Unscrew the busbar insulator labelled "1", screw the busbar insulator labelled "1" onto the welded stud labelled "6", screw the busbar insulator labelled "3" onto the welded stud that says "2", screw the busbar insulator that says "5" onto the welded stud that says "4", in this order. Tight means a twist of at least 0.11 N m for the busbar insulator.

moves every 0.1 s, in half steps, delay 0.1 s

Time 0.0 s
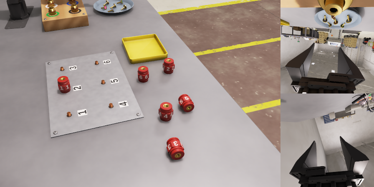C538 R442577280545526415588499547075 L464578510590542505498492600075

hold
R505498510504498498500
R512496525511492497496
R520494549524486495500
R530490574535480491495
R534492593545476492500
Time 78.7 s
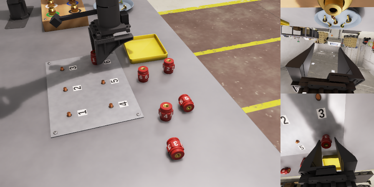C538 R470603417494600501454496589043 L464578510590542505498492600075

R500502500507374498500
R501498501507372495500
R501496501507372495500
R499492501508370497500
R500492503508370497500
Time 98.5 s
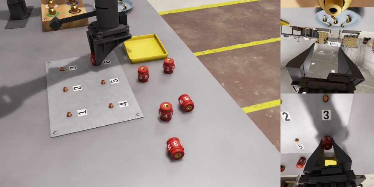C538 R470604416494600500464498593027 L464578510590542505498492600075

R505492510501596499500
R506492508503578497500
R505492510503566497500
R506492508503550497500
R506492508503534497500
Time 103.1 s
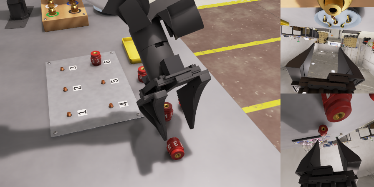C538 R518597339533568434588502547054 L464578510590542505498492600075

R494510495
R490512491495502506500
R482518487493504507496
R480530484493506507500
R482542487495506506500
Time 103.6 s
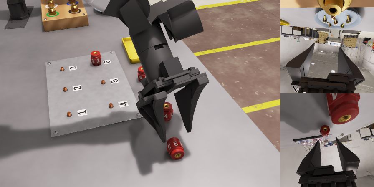C538 R517598337531567432589504546050 L464578510590542505498492600075

R490546491
R495540493
R498530496
R498520496497502500497
hold
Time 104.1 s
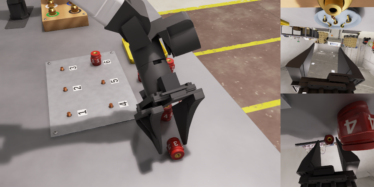C538 R516605337529566431589506544050 L464578510590542505498492600075

R494512495499502501500
R496512496
hold
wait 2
R497510497499502501476
hold
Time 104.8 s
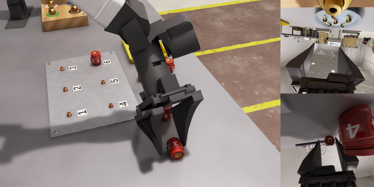C538 R516605337529566431590507544047 L464578510590542505498492600075

hold
hold
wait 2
R501476499499502499500
R506444500500500497500
R501420501499494501500
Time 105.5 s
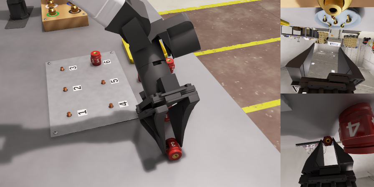C538 R515604337528566431590507544032 L464578510590542505498492600075

R498410509496484504500
R488430516492472514500
R478456526491462524500
R474476531489456530500
R473484529489456530500
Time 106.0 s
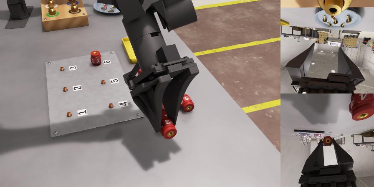C538 R512592340532567433577523560032 L464578510590542505498492600075

R470490527487456532500
R468490525486454530500
R467490524486454530500
R470488524486454527500
R473488527486456527500
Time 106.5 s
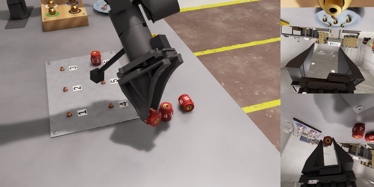C538 R504591346537570439540548578032 L464578510590542505498492600075

R473488527483454528500
R471490528483454528500
R468490525483454528500
R468490525483454528500
R468488525481454529500
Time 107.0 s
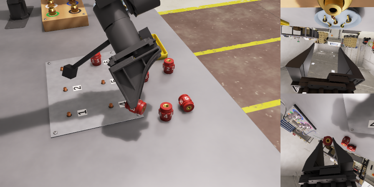C538 R498590352542571444495564577032 L464578510590542505498492600075

R468488525481454529500
R468490523481454526500
R466492523480454528500
R467494524480452528500
R468494525478452526500
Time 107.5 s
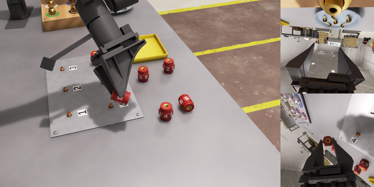C538 R490589358545573449453568556032 L464578510590542505498492600075

R467494524480454525500
R467494521480454525500
R468496520477454525500
R468498520477454525500
R468500523477452525500
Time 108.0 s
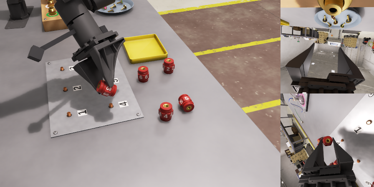C538 R483589364548575455423561519032 L464578510590542505498492600075

R466498523477452525500
R464498524476452524500
R466498523477452522500
R467500521475454521500
R467500521474454522500
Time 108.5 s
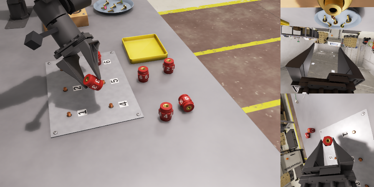C538 R476589370550577460414544476032 L464578510590542505498492600075

R467502524474452522500
R470500521474452519500
R470498521474452519500
R470498521474452519500
R470498521474454519500
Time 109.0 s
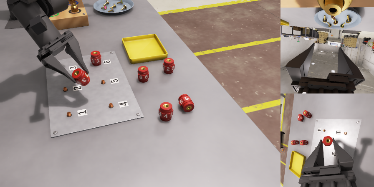C538 R469590376552577464426520436032 L464578510590542505498492600075

R468500520472454518500
R467502521472452518500
R467502521472452518500
R468500523471452517500
R468500520472454515500
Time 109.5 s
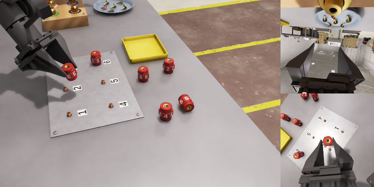C538 R462590382554578467456493410032 L464578510590542505498492600075

R470502518474456514500
R474516514478464512500
R479532508483474509500
R486538501489486506500
R494532497
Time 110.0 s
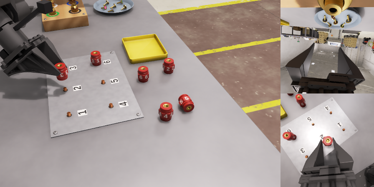C538 R456594385556578470486473405032 L464578510590542505498492600075

R499520499
hold
R499504499497498500500
hold
R500504497
R500506497
R501508499
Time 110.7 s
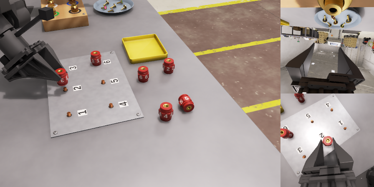C538 R455597385555578470487472405032 L464578510590542505498492600075

R501512501497498497500
R503514503
R503514500
R501512499
R501512499
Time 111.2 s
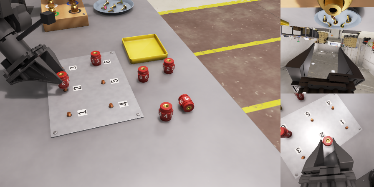C538 R456600386556577470487472405032 L464578510590542505498492600075

R501510499
R501512496
R500512494497500500490
hold
hold
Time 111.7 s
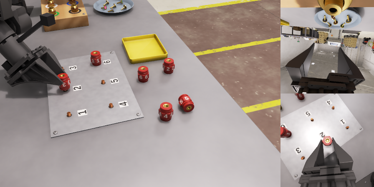C538 R456600386557576470487472405031 L464578510590542505498492600075

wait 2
R500512497501500501500
R500510497506500503500
R500510497511500502500
R501510499513500504500
R503508500510498504500
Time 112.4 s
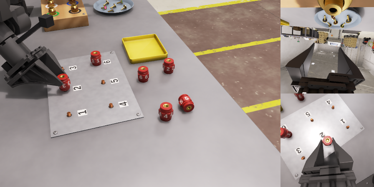C538 R456601386557578473486477404031 L464578510590542505498492600075

R503508500510500504500
hold
hold
R501502499503502500500
R501498499501500499521
R501498499500500500500
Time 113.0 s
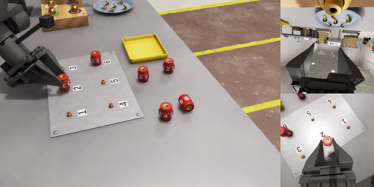C538 R456601386556579476489478403031 L464578510590542505498492600075

hold
hold
R500498500503502500500
R500498500507510507500
R499498501513522518500
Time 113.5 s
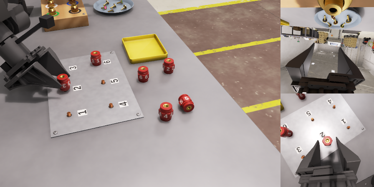C538 R456601385556579475488478403052 L464578510590542505498492600075

R499500504521534530497
R497504506527544539500
R496508504530548541500
R495508506531550540500
R496506507533550538500
